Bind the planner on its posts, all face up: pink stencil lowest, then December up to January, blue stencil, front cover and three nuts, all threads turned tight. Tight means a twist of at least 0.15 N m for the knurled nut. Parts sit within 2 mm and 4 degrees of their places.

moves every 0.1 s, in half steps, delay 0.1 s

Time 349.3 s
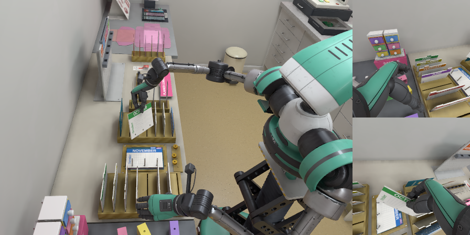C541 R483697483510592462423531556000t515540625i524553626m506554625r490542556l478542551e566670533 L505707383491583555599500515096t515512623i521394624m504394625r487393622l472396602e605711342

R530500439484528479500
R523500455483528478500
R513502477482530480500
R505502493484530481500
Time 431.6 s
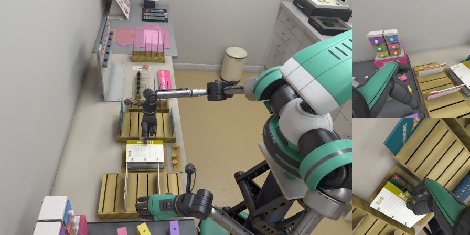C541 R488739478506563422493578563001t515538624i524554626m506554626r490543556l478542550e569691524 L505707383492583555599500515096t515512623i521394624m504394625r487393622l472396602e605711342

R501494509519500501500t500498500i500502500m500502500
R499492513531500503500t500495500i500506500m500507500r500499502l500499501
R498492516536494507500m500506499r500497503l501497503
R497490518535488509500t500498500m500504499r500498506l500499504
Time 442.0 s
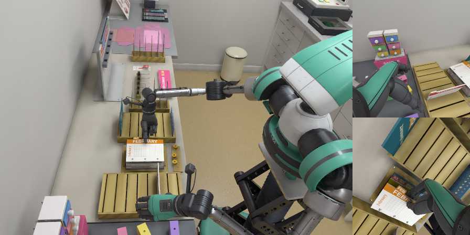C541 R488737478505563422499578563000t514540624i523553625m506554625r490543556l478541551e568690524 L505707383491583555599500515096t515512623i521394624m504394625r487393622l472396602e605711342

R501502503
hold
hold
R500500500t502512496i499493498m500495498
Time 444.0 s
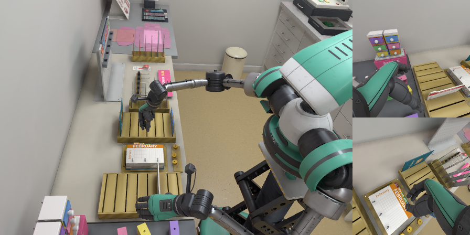C541 R489718479509593464443535575013t515533624i524561625m506561625r490539564l479539559e566680529 L505707383492583555599500515096t515512623i521394624m504394625r487393622l472396602e605711342

R527492407512466513500r500501501
R528498397512466513500e480506469
R528500397512466513500r500500501
R530500398510466512500
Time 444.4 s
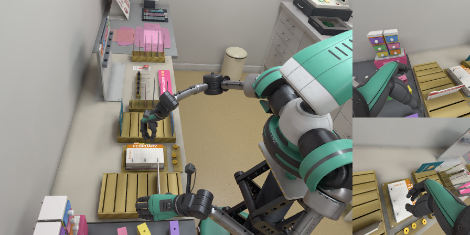C541 R494717458507597476423521560013t515533624i524561625m506561625r490540565l479539559e562682522 L505707383492583555599500515096t515512623i521394624m504394625r487393622l472396602e605711342

R531500396510466514500
R530500398511466515500
R530500398512466513500e477502448
R530498398510466512500e478498447
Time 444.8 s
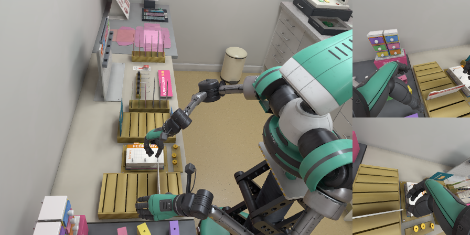C541 R501717436502599486408507539013t515533624i524561625m506561625r490540566l479539559e557683511 L505707383492583555599500515096t515512623i521394624m504394625r487393622l472396602e605711342

R529500406510466514500e481500448
R524500426511466515500e487498461
R517500449511466515500
R508504473510466512500
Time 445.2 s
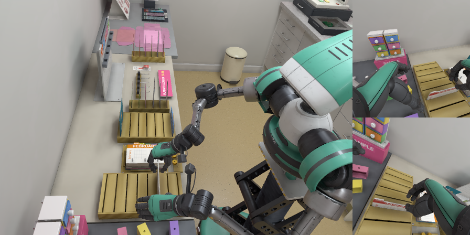C541 R506717420494600494401494514013t515533624i524561625m506561625r490540566l479539559e554683502 L505707383491583555599500515096t515512623i521394624m504394625r487393622l472396602e605711342

R505510493510468512500
R502514501507474509500
R502516501504482506500
R503512499503492503500
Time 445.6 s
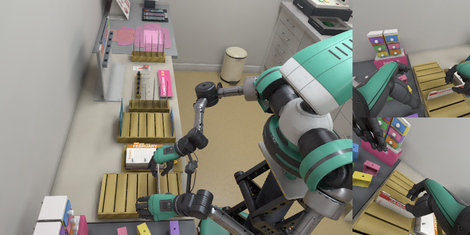C541 R506720419487599499401487494013t515533624i524561625m506561625r490540566l479539559e555683505 L505707383492583555599500515096t515512623i521394624m504394625r487393622l472396602e605711342

R500504500501498503500
hold
hold
R500510500
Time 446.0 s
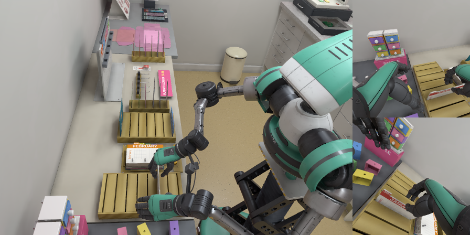C541 R506720419486599499401486492013t515533624i524561625m506561625r490540566l479539559e555683506 L505707383491583555599500515096t515512623i521394624m504394625r487393622l472396602e605711342

R499522502
R499536502
R499542502t500503500i500497500m500497500
R501538503t500505500i500495500m500495500e505508504
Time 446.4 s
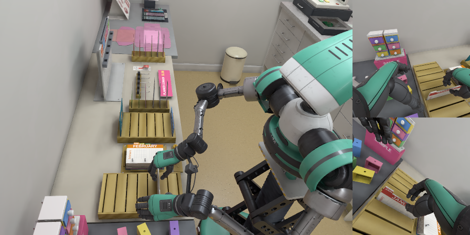C541 R506727419486599499401486493012t515533624i524560626m506560625r490540566l479539559e556686506 L505707383492583555599500515096t515512623i521394624m504394625r487393622l472396602e605711342

R501526503t500505500i500494500m500495500
R499514502t500505500i500494500m500495500
Rt500505500i500494500m500495500
Rt500502500i499496500m500497500
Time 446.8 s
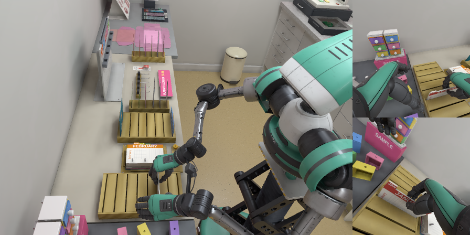C541 R506731419486599499401486493001t515538625i525554626m506555626r490540566l479539559e557686506 L505707383491583555599500515096t515512623i521394624m504394625r487393622l472396602e605711342

Rt501507497i498497498m500497498r500500499
Rt502514494i498494496m500495496r500500497l500500498
Rt502518492i498493496m499493495l501500497
R500496500t502517494r500500497
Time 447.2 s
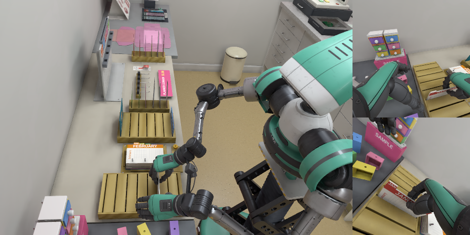C541 R506731419486599499401486493000t515540624i524554625m506554625r490540564l479539558e557686506 L505707383492583555599500515096t515512623i521394624m504394625r487393622l472396602e605711342

R500490500i498492497r500500497l501501497
R500472500t502515494r500500497
R500454500i498491497r500500497l500500498
R500432500r500500497l500500498
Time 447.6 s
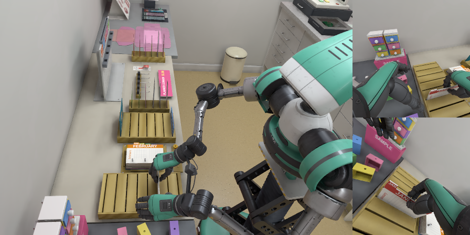C541 R505726419486599499401486493000t515540624i524554625m505554625r490540560l479540554e556685506 L505707383492583555599500515096t515512623i521394624m504394625r487393622l472396602e605711342

R500416500497504497500
R500408500494512493500m500493497r500501498l500501498e483466489
R499410502490520488500e480466484
R497422507487526484500e485474484
